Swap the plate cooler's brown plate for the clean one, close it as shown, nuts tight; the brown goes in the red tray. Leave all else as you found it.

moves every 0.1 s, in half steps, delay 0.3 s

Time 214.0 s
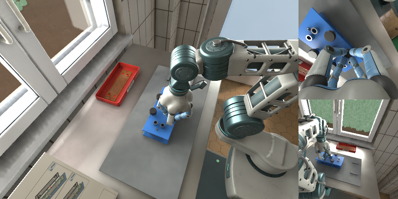C554 R520637328499600500455500411018t500481657i518500657m500518657r481500657e591562319

R499516499499622499500
R500516500500622500500r499500501
R500516500500622500500
R500516500499622499500
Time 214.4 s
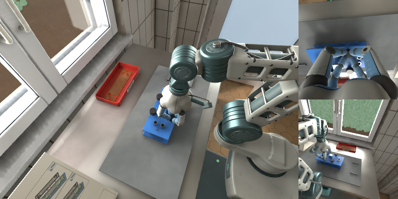C554 R520637328500600500402500480018t500481658i518500657m500518657r481500657e590562313

R500516500499622499500r499500501
R500516500500622497500
R500516500499622499500i502500501
R500516500499622499500
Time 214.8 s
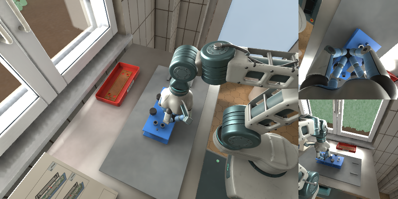C554 R520637328499600500423499564018t500481658i518500658m500518658r481500657e588562305

R500516500499622499500m500503501
R500516500499624499500
R500516500500624500500
R500516500501622499500
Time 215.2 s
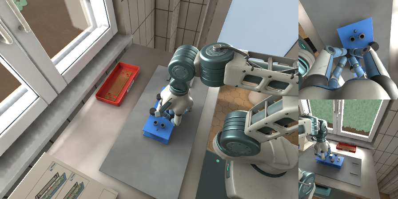C554 R520637328499600500502500600018t500481658i519500658m500518658r481500658e585562298

R500516500500622497500t500499500
R500516500499622499500
R500516500499622499500
R500516500500614500500t500500499
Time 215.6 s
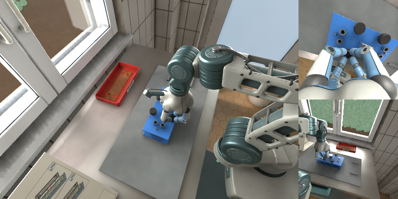C554 R520637328499600501586500551018t500481658i518500658m500519657r481500658e581561291

R500516500500572500500t500501500i503500501
R500516500499528499500t500500501
Rt500500501
hold
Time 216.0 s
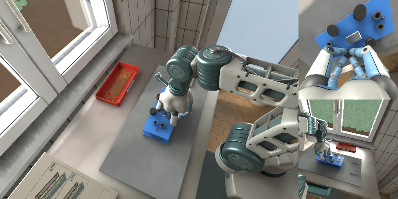C554 R520637328500600500597501477019t500481657i518500658m500519657r481500658e579561288

R500512500t500496500i506500501m500506502r495500501
R500502500i506500501m500507502
R500492500500492500500t500496500i505500501m500507501r494500501
R500486500501450501500i501500500m500502500
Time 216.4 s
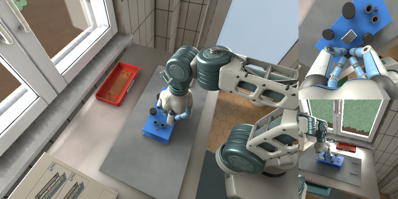C554 R520637328500600500594500466019t500481658i519500657m500519657r481500658e579561288

R500492500500406500500t500501500i498500499m500498499r500500499
R500500500501384499500t500501500m500497499r502500499
R501502501500380500500
R503500500500380500500
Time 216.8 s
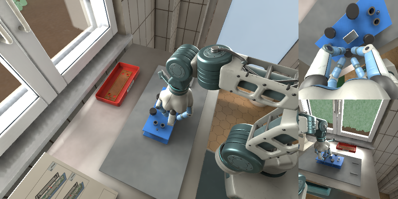C554 R520636328500600500598500480030t500477658i525500658m500525659r476500658e580561288

R500500500500380500500t500503500i496500500m500496500r504500500
R499500501500380500500t500507497i489500495m500488495r511500495
R500500500500380500500t500503500i497500500m500497500r503500500
R500500500499380499500t500509496i486500493m500486493r514500493
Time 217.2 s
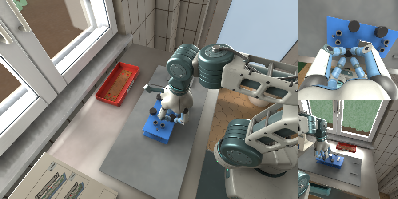C554 R520636328500600501570500571026t500478658i523500658m500523658r478500658e583562293

R500500500499380499500t500498501i503500501m500502501r497500501
R499500501500380500500i504500502m500504502r496500502
R501500501500380500500
R500502500500378500500t500499501i503500502
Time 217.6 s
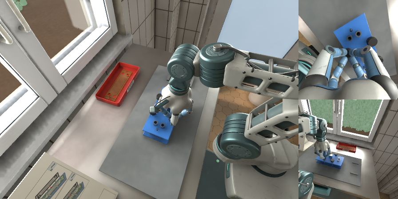C554 R520636328500600500499500600012t500484656i515500655m500515656r485500655e585562298

R500502500500378500500
R500500500499380499500
R500500500499380499500
R499500501500380500500
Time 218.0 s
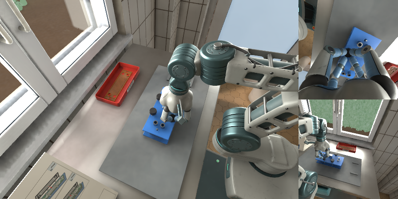C554 R520636328500600500421500561018t500481657i518500657m500518657r482500657e588562304

R501500501500380500500
R500500500500380500500
R500500500500380500500
R500500500500380500500
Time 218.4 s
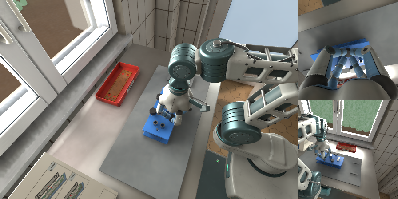C554 R520636328500600500406500465018t500481657i519500657m500518657r482500657e590562314

R500500500500380500500
R500500500500380500500
R500500500500380500500
R500500500500380500500
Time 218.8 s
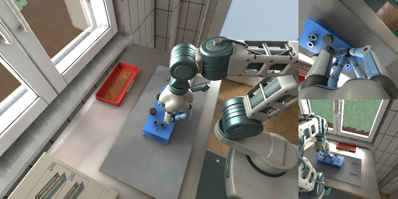C554 R520636328500600500458500409018t500481657i519500657m500518657r482500657e591562319

R500500500500380500500
R500500500500380500500
R501500501500388500500
R500500500500430500500
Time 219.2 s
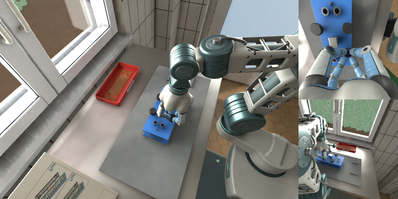C554 R520636328500600500545500411018t500481657i519500657m500518657r482500657e591561325

R500500500500474500500
hold
hold
R501512501
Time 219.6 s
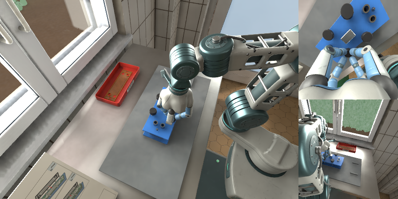C554 R520636328500600501594500465018t500481657i519500657m500518657r482500657e591561328

R500524500500510500500
R500518500500550500500
R500516500499594499500
R500516500499618499500r499500501
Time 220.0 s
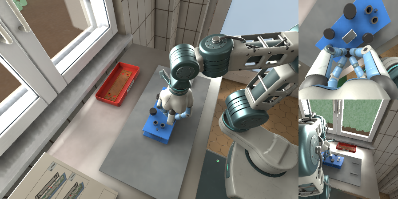C554 R520637328500600501594500467018t500481657i519500657m500518657r482500657e591561328

R500514500499622499500t500499501
R500514500499622499500i500500501m500501501
R500514500500622497500
R500516500500624497500
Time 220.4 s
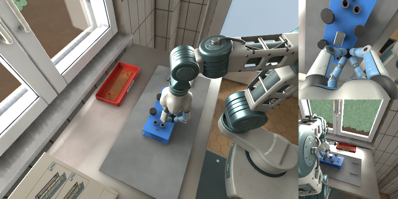C554 R520637328499600500561500421017t500482657i519500657m500518657r482500657e591561326

R500516500500624497500
R500516500499622499500
R500516500499622499500i501500501m500501501r498500502
R500516500500622497500
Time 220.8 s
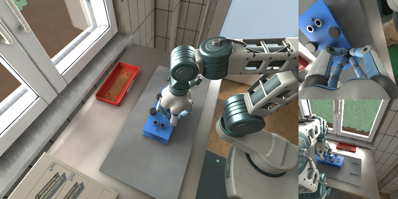C554 R520637328500600500465500406018t500482657i518500657m500518657r482500657e591561320

R500516500500622497500
R500516500500622500500r498500501
R500516500500622500500
R500516500499622499500t500499501
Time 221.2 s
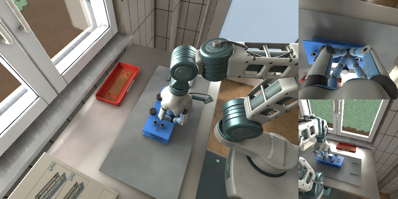C554 R520637328500600500409500459018t500482657i519500658m500518657r482500657e590562315

R500518500499622499500
R500518500499624499500
R500518500499624499500t500498500
R500518500499622499500m500502500
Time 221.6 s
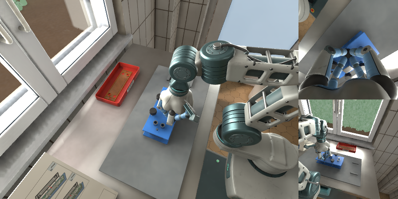C554 R520637328499600500411499545018t500482657i519500658m500518657r482500657e589562308

R500518500499622499500m500502500
R500516500501622499500t500499501i501500500m500502501r497500501
R499516499501622499500
R499516499500622500500
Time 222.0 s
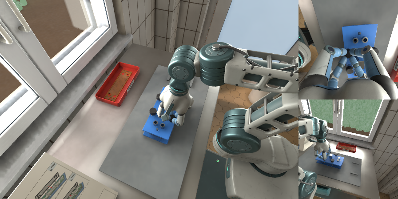C554 R520637328499600500480500598018t500481657i519500658m500518657r482500657e586562301

R500516500499622499500r498500502
R500516500499622499500
R500516500500624500500
R500516500500624500500i501500501
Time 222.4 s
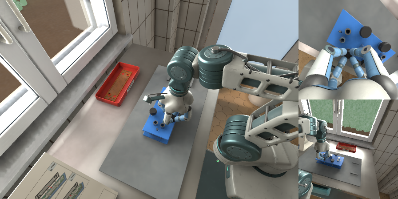C554 R520637328499600500564500577019t500481657i519500657m500519657r481500657e583562295

R500516500499614499500t500500501m500501502
R500516500500572497500
R500516500501528499500
hold
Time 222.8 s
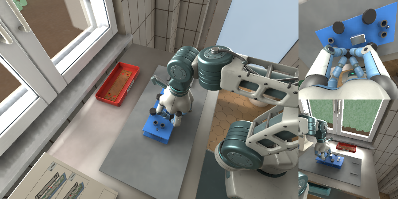C554 R520637328499600500600501497019t500481658i519500657m500519657r481500657e580561290

Ri500500501
R500512500t500496499i504500501m500505500r494500501
R500490500m500506500r493500501
R500466500499492499500t500499500i501500501m500502500r497500501
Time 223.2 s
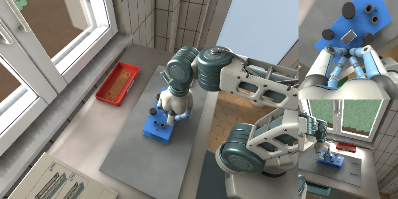C554 R520637328499600501594501465019t500481658i519500657m500519658r481500658e580561288

R499462501500454500500t500502500i498500500m500498500r502500500
R497478503500412500500t500503500i497500499m500496499r505500499
R496494507500392500500
R497498509500388500500
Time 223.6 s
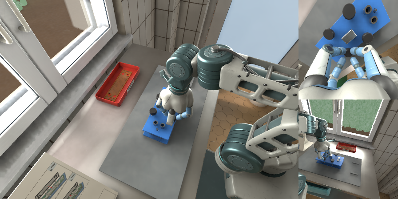C554 R520634328500600500595500468026t500478657i522500658m500523658r476500659e580561288

R496500510500388500500t500501500m500499500
R495500511500388500500
R493502516500386500500
R495500517500386500500
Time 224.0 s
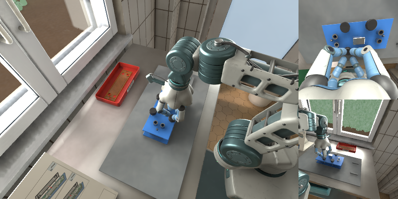C554 R519631329500600500592500539020t500481657i519500658m500520657r480500658e582561292

R493500519500388500500
R491500519500388500500
R489502520500388500500
R489502523500388500500
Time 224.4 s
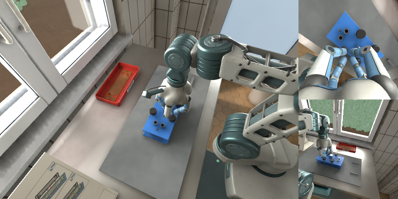C554 R518631332500600500532500595019t500481657i519500657m500519657r481500658e582561298

R491500524500388500500
R491500524500388500500
R489500523500388500500
R489500523500388500500
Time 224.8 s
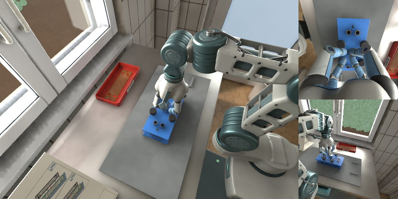C554 R516631336500600500451500587019t500481657i519500657m500519657r481500658e582561306

R489500523500388500500
R489500523500386500500
R489500523500386500500
R491502521500388500500
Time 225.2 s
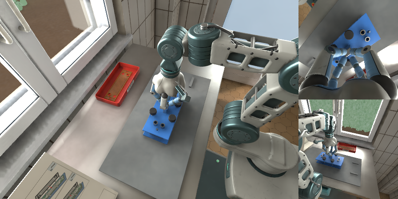C554 R514631342500600500401500511019t500481657i519500657m500519657r481500658e580560316

R491500521500388500500
R492500520500388500500
R492500517500388500500
R492500517500388503500
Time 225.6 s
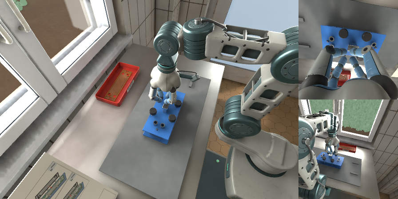C554 R512631346500600500419500441019t500481657i519500657m500519657r481500658e579560322

R493500516499388501500
R495500514500388500500
R495500511501388501500
R497500509501390501500
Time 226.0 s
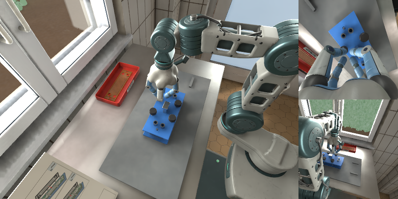C554 R510631350500600500490500401019t500481657i519500657m500519657r481500658e578561328

R499500507500408500500
R499500504500432500500
R499500501500462500500
hold
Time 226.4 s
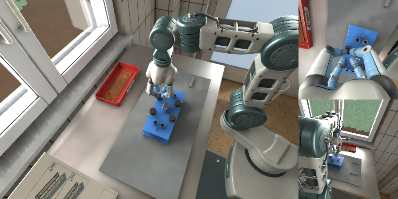C554 R509631353500600500573500431019t500481657i519500657m500519657r481500658e578561333

hold
hold
hold
R499516499
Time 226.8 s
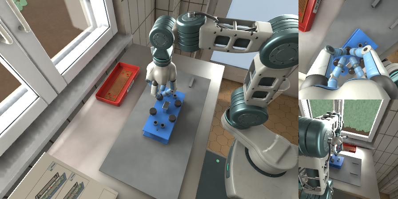C554 R509631354500600500587500451019t500481657i519500657m500519657r481500658e578561334

R499532499
R500534500
R501526501500508500500
R500516500500550500500
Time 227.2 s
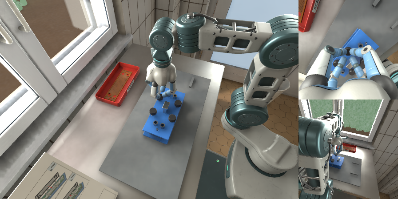C554 R509634353500600500587500450019t500481657i519500657m500519657r481500658e578561334

R500516500500594500500
R500514500500616500500
R500514500499622499500r501500500
R500514500499622499500i500500501
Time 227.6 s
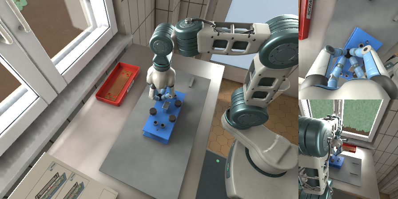C554 R508637353500600501564501424018t500482657i519500657m500519657r481500658e577561333

R500514500499622499500
R500514500499624499500
R500514500499624499500m500500501
R500514500499622499500t500499501
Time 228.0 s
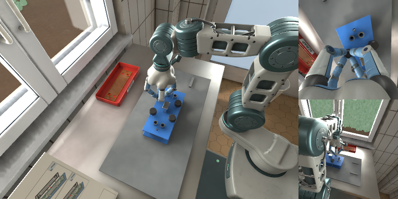C554 R509637353499600500492500400018t500481657i519500657m500519657r481500658e576561331

R500514500499622499500
R500514500499622499500
R500516500499622499500
R500516500499622499500
